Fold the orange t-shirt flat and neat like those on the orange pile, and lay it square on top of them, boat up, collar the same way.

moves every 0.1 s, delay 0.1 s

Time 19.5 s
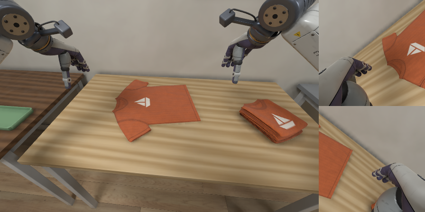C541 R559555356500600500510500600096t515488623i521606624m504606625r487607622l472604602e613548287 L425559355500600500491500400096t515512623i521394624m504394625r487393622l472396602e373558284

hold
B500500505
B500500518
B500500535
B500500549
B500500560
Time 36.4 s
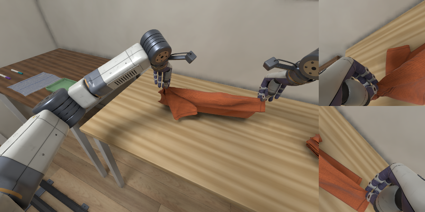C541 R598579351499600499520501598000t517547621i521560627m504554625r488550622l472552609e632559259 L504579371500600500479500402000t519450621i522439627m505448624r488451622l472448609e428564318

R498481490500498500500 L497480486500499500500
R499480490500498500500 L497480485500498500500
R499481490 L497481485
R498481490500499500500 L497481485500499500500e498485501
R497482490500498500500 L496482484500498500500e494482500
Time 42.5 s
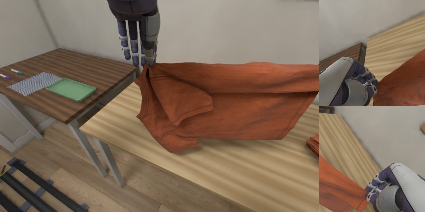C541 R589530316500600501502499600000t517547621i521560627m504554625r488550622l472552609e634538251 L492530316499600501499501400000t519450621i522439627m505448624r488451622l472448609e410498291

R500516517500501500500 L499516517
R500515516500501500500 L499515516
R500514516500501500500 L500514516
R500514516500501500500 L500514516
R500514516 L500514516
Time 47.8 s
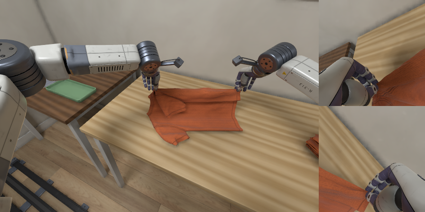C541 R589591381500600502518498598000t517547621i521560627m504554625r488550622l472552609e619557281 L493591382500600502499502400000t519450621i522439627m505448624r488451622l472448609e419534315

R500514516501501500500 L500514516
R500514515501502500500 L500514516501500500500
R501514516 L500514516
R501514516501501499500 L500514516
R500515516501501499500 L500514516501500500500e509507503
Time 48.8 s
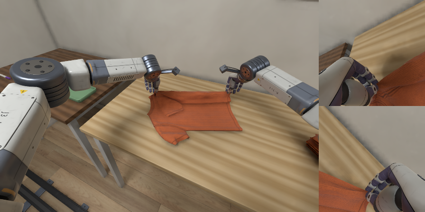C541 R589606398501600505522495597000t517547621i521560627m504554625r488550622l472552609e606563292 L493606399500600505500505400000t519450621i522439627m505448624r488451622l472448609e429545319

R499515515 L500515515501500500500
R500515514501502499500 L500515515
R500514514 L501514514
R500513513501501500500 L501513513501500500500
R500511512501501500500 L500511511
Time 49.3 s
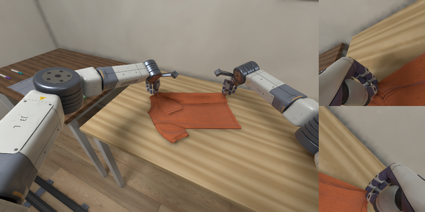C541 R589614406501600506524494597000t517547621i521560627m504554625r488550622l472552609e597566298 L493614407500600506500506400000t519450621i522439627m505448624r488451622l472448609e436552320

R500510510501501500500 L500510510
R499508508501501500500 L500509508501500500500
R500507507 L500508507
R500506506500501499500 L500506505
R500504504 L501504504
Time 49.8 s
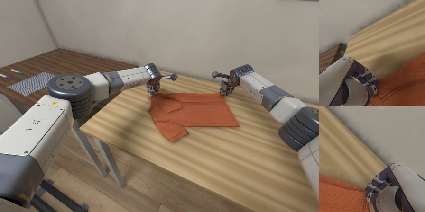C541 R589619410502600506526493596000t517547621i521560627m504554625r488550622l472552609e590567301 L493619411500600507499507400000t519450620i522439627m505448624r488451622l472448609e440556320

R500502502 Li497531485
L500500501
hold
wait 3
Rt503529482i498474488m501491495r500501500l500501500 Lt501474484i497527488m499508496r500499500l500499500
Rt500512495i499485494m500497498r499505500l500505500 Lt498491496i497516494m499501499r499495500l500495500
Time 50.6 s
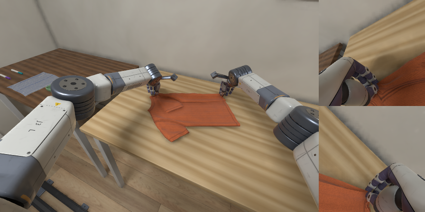C541 R589619411502600506526493596000t517547621i521560627m504554625r488550622l472552609e589567302 L493619412500600507499507400000t519450621i523439627m505448624r488451622l472448609e441556320

Rt498493502i499496498m500503500r500508500l501506500 Lt496510503i499506498m499495501r500492500l501494500
Rt497488503i499498499m500504501r500508500l500506500 Lt497515504i500503498m500493501r500492500l500493500
Rt497486503i499498498m500504500l500505500 Lt496517504i500504498m500493501l500495500
Rt498489502i500500499 Lt497512502i500502499
Rt500497501m500501500 Lt499503500i500500501m500499500l500498500
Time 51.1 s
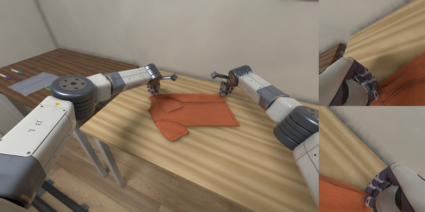C541 R589619411502600506526493596008t515535624i521558625m504559625r488559622l472560609e589567302 L493619412500600507500507400008t515465624i521442625m504441625r488442622l473440609e441556320

Rt500498500i500503501m500502500r500503500l500503500 Lt500502500i500497500m500498500r500497500l500497500
Ri500504500m500503500r500504500l500504500 Lt501501500i500495500m500497500r500496500l500495500
Ri500504500 Ll500496500
Rt500499500i500502500
Rt500498500i500502501m500502501r500502500l500502500 Lt500502500i500498500m500498500r500498500l500498500
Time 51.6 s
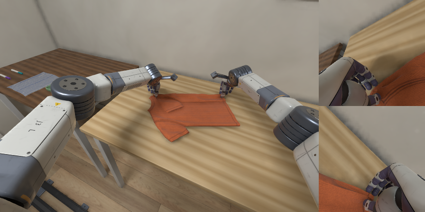C541 R589619411502600506526493596015t515532625i521562625m504562625r488563622l472564609e589567302 L493619412500600507500507400015t515468625i521438625m504438625r488438622l473435609e441556320

R499499500t500495500i500504500m500504500r500504500l500504500 Lt500505500i500496500m500496500r500496500l500496500
Rt500498500i500502500m500502500r500502500l500502500 L500499500t500502500i500498500m500498500r500498500l500498500
R500498500t500493500i500507500m500507500r500507500l500507500 L500498500t500507500i500493500m500493500r500493500l500494500
R501498500t500498500i500502500m500502500r500502500l500502500 L500498500t500502500i500498500m500498500r500498500l500498500
R500498500t500491500i500509500m500509500r500509500l500509500 L500498500t500509500i500492500m500491500r500491500l500492500
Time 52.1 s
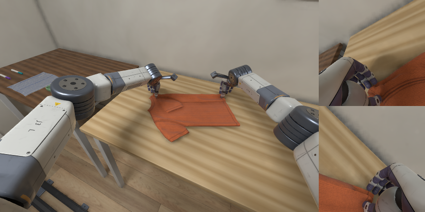C541 R589619411502600506526493596025t514527625i521567625m504567625r488568622l472570609e589567302 L493618412500600507500507400026t515473625i521433625m504433625r488432622l472430609e441556320

R500498500t501499500i500501500m500501500r500501500l500501500 L500498500t500502500i500499500m500499500r500498500l500498500
R500496500t501494500i500506500m500506500r500506500l500506500 L500496500t500506500i500494500m500494500r500494500l500494500
R500493500t500499500i500501500m500501500r500501500l500501500 L500494500t500502500i500499500m500499500r500499500l500499500e499493500
R500490500t500495500i500504500m500504500r500504500l500504500 L500490500t500504500i500496500m500496500r500496500l500496500
R500486499t500498500i500501500m500501500r500501500l500501500 L500487499t500502500i500499500m500499500r500499500l500499500
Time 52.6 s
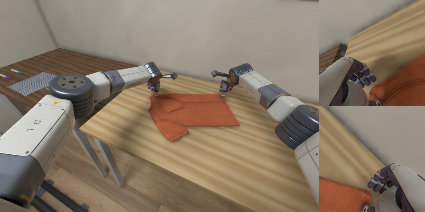C541 R589616411502600506526493596037t515521625i521573625m504573625r488574622l472576610e590565302 L493616412500600507499507400038t515479625i521427625m504427625r488426622l472424610e440553320

R500483499t500497500i500503500m500503500r500503500l500503500 L499484499t500503500i500497500m500497500r500497500l500497500
R499481498i500501500r500501500 L498482498
R499480498t500498500i500502500m500502500r500502500l500502500 L499481498t500502500i500498500l500498500
R499481497500499501500t500498500 L499481497
R499482495499498501500 L499482496
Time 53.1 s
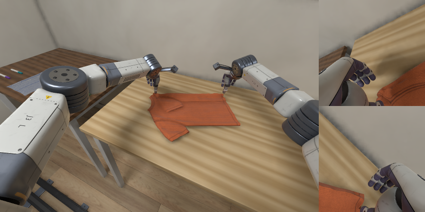C541 R589606410502600506526493596043t515518625i521576625m504576625r488577622l472579610e593561301 L492606411500600507500507400044t515483625i521424625m504424625r488423622l472421610e438548320

R499483493499498500500 L499484494499500499500
R500484491499497500500 L498484492
R501486488499496500500 L499485489498500500500
R502485485499497501500 L499485487e491485498
R502486482498497501500 L500486485499501500500
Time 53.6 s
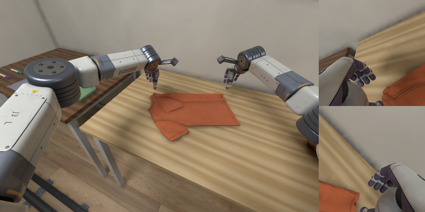C541 R589597405501600505521495598045t515517625i521576625m504576625r488577622l472579610e600557297 L492598406500600505500505400044t515483625i521424625m504424625r488423622l472421610e433542319

R502487480498497501500 L499487482498501500500
R502488478499496500500 L498488480498500500500
R503489476499496500500 L499489478
R504490474498497501500 L500490476499500500500
R504492473498497501500 L500491475498500500500
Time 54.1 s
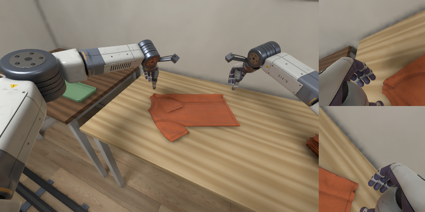C541 R590592395501600503515497599045t515517625i521576625m504576625r488577622l472579610e609557290 L491592397500600503499503400044t515483625i521424625m504424625r488423622l472421610e426538317

R503493474498497500500 L499492476498500500500e488489495
R503496476 L499495478
R503497479499498501500 L499497481499500500500
R502499484499498501500 L500498485
R501499489 L500498489499500500500
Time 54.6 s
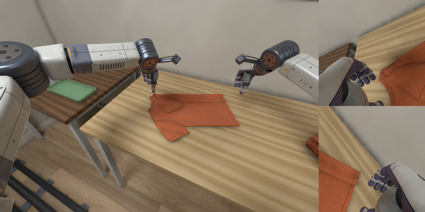C541 R592589380500600501511499599045t515517625i521576625m504576625r488577622l472579610e620556279 L491589384501600501499501400044t515483625i521424625m504424625r488423622l472421610e419534315

R501500493499499500500 L500499494
L500500498
hold
hold
R500501498 L502500496
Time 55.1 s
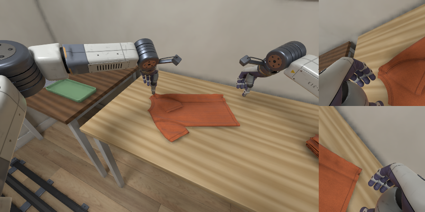C541 R592589378499600500510500600045t515517625i521576625m504576625r488577622l472579610e621556278 L491588381501600501499501400044t515483625i521424625m504424625r488423622l472421610e418533314

R499503495t500501500r500499500 L505500490
R499505492500499500500 L507500485
R499507489t500502500i500499500m500499500l500499500 L509502481t500499500i500501500m500501500r500501500l500501500
R498509487500498500500t500501500 L511504476499500500500e502495499
R498511486500498500500t500501500r500499500l500498500 L513505473t500498500l500502500e503494499
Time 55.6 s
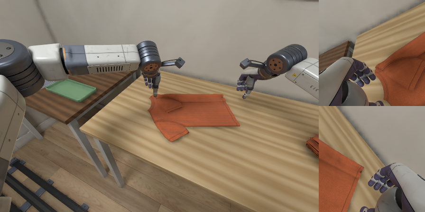C541 R591591374500600500508500600043t515518625i521576625m504576625r488576622l472578610e624558274 L495589374501600501499501400044t515483625i521424625m504424625r488423622l472421610e418532314

R498512485500498500500t500501500i500499500m500499500 L514507471i500501500m500501500r500501500
R499513486500498500500r500498500l500498500 L514510471r500502500
R499514487500498500500t500507499i500497500m500498500 L513512473t501494499i500503500m500502500
R499515488500498500500t500501500i500499500m500499500r500498500l500498500 L513513475t500499500i499500500m501500500l500501500
R499515489500498500500t501509498i500495499m500497499 L512515476t500493499i500504500m500502500
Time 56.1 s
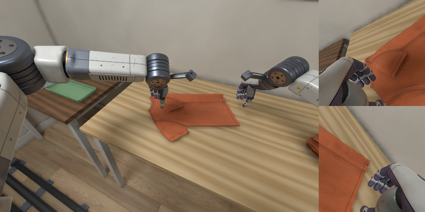C541 R591598366500600501504499600037t515522624i521574625m504574625r488574622l472576610e628560268 L502594359501600500499500400038t515479624i521426625m504426625r488426622l472423610e421532315

R499516490499498500500t500499500i500499500m500499500r500498500 L511516477t500501500i500501500m501500500r500501500l500502500e510502503
R499515492500498500500t500505500i500497500m500498500 L510517479t500496500i500503500m500502500
R500516493500498500500t499497501i500501501 L510516480t500501500i500501500m500501500r500502500
R500517493 L510518482499500501500t500501500i500501500m500502500
R500518494t500497500i500501500 L510519484i500499500m500501500
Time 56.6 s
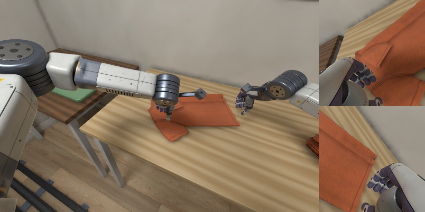C541 R590606362500600500501500600032t515524624i521572626m504572625r488572622l472575610e630563264 L508602347500600500499500400033t515476624i521429625m504427625r488427622l472425610e427535317

R500517496 L508521486
R499517497 L507522487
R499515497 L505521490e509509503
R500512498 L504519493e509506502
R501509499 L503515495e504508502
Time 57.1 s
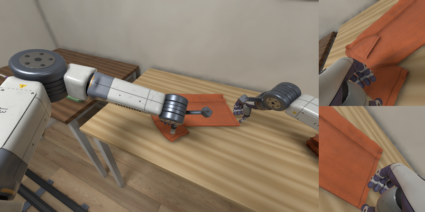C541 R590615359500600500501500600035t515522624i521572625m504572625r488572622l472575610e630565262 L511614341500600499499499400035t515478624i521428625m504428625r488428622l472425610e432540319

R501507500 L502510497e504506501
L501505498e501504501
Le501500500
R499500500 L500500500
hold
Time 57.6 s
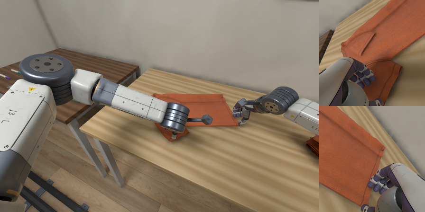C541 R590617359500600500501500600035t515522624i521572625m504572625r488572622l472575610e630566262 L512617339500600499499499400035t515478624i521428625m504428625r488428622l472425610e433541319

hold
hold
Rt500501500i500499500m500499500r500499500l500499500 L499501501
R500502501 L498502502
R500504502r500499500l500498500 L497504503
R500505502t500506499i500497499m500498499r500499500 L497504503
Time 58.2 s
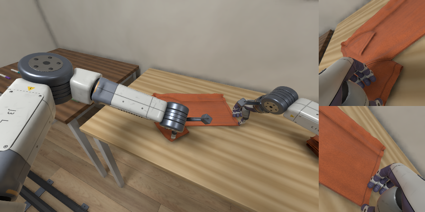C541 R590618360500600500501500600033t515523624i521571625m504571625r488571622l472574610e630566262 L512618340500600499499499400035t515478624i521428625m504428625r488428622l472425610e433542319

R500505502t500500501i500499500m501500500r500499500l501498500 L498505503501500499500
R500505501t500506499i500497500m500498500r500499500 L498505503
R500506501t500499501i500500501m500499501 L499505502
R500506501t500499500 L499505501
R500505500 L500506500
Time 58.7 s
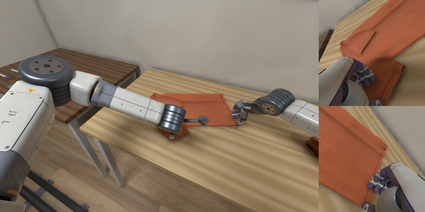C541 R590620360500600500501500600028t515526624i521569626m504569625r488570622l473572610e630567263 L511620341501600500499500400035t515478624i521428625m504428625r488428622l472425610e432543319

R500503500
L500502500
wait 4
R500501500 L500501499
R500502500 L500502499
R500504500 L500503500
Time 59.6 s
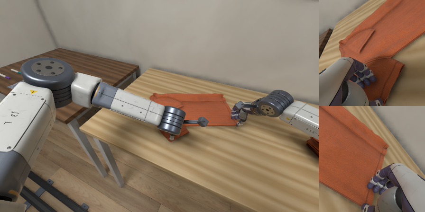C541 R590621361500600500501500600030t515524624i521570626m504569626r488570622l473572610e629568263 L511622341501600500499500400035t515478624i521428625m504428625r488428622l472425610e432544319

R500504500m500501500 L500504500
R500504499m500501500 L500505500i500501500
Rt500501500i500498500m500499500r500499500 Lm500501500r500502500
R500505500t500505499i500496499r500493500l500493500 L500504500t501493499i500504499r500505500l500506500
Rt501512497i500492498m500496499 Lt502479495i500511498m500505499
